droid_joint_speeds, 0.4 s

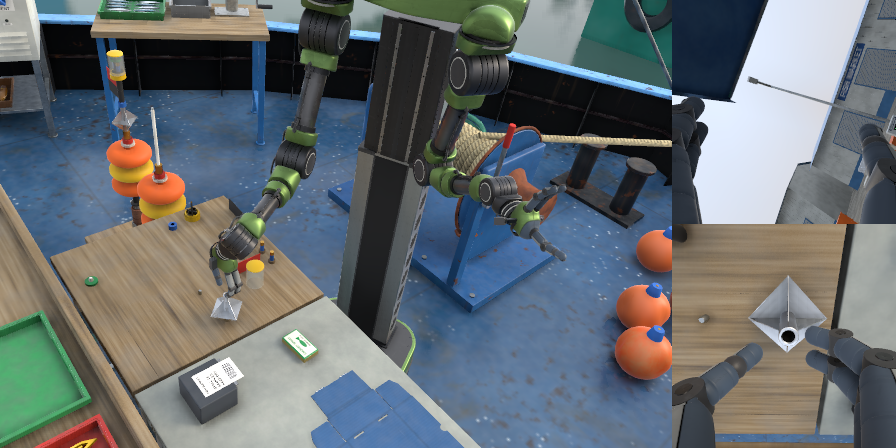R joints -3 17 68 -37 -101 -69, 539 -263 941, 0 0 -100, 34 94 0, 36, tips 0 -27 145, 12 26 147, -12 26 147. L joints 44 -20 141 1 -35 -1, 403 524 1431, 59 55 58, 43 40 -81, 126, tips 0 75 145, 12 -74 147, -12 -74 147. Torso joints 838. Base. Camera 1542 434 2178, -73 -27 -63, -42 90 10

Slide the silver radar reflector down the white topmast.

[0.00, 0.02, -0.17, 0.02, 0.13, 0.10, 0.71, 0.000, 0.000, 0.000, 0.000, 0.000, 0.000, 0.000, 0.000, 0.000, 0.00, 0.00, 0.00, 0.00, 0.00, 0.00, 0.00, 0.000, 0.000, 0.000, 0.000, 0.000, 0.000, 0.000, 0.000, 0.000, 0.000, 0.000, 0.000, 0.000]
